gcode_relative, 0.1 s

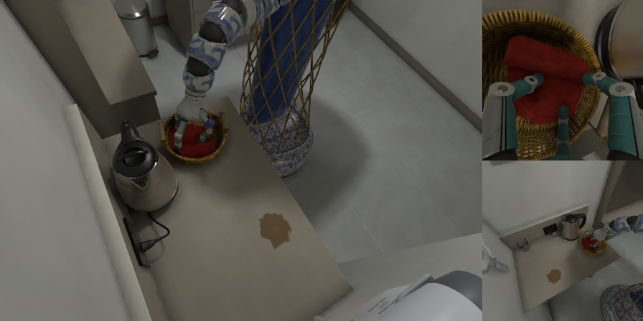R 238 -682 32, 27 -36 -89, -43 -87 22, 69, tips 0 -42 147, 37 22 147, -36 22 146. Camera 663 -805 736, -35 31 -88, 48 87 11

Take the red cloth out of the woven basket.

G91 G1 X0.0 Y0.0 Z0.0 A0.0 B0.0 C0.0 S70.5
M100 (middle) -1.2 0.0 0.7
